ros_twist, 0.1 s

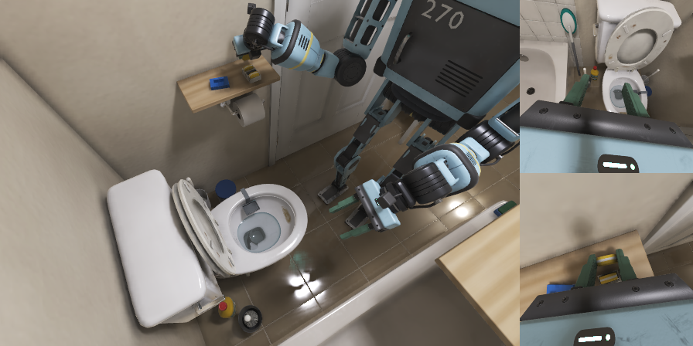R 327 -507 937, -19 -60 -78, -95 31 0, 35. L 521 112 883, 70 -33 -64, -43 -90 -1, 60. Base. Camera 806 150 1505, -31 -39 -87, -77 64 -1

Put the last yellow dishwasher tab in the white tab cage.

right_twist: {linear: {x: 0.070, y: 0.211, z: 0.004}, angular: {x: 0.03, y: 0.01, z: 0.30}}
right_gripper: {position: 0.030}
left_twist: {linear: {x: 0.000, y: 0.000, z: 0.000}, angular: {x: 0.00, y: 0.00, z: 0.00}}
left_gripper: {position: 0.060}
cmd_vel: {linear: {x: 0.000, y: 0.000}, angular: {z: 0.00}}
